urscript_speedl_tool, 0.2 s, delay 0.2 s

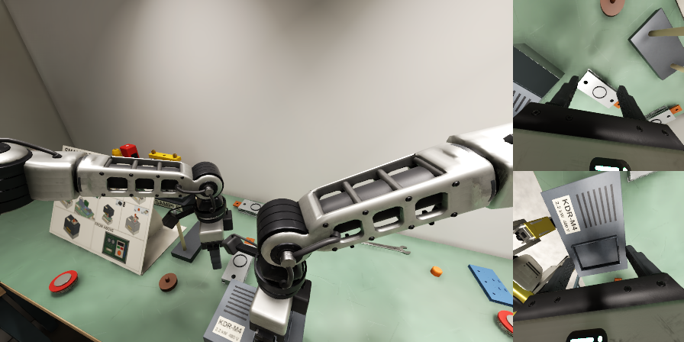R 32 388 168, 0 100 -1, 35 1 94, 94. L -100 423 337, 1 100 0, -17 0 99, 71. Base. Camera 524, 0 50 87, 100 0 0

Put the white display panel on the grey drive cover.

speedl(in_tool([-0.108, 0.186, -0.032, 0.00, 0.00, 0.00]), a=5) # right
rq_move(37) # right
speedl(in_tool([0.000, 0.000, 0.000, 0.00, 0.00, 0.00]), a=5) # left
rq_move(91) # left
set_base([0.000, 0.000, 0.00])
